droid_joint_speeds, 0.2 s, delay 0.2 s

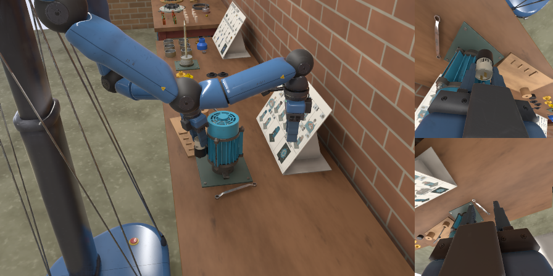R joints 0 41 68 0 -109 15, 656 -215 285, 0 0 -100, -26 -97 0, 43. L joints -40 2 101 -12 -99 -112, 402 2 147, 19 11 -98, -51 86 0, 36. Torso joints 784. Base. Camera 283 -1138 906, 11 83 -55, 99 -14 -2

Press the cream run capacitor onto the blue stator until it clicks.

[0.00, -0.01, 0.03, 0.00, -0.01, 0.00, 0.54, -0.02, 0.00, 0.06, -0.01, -0.07, 0.00, 0.72, -0.001, 0.000, 0.000, 0.00]
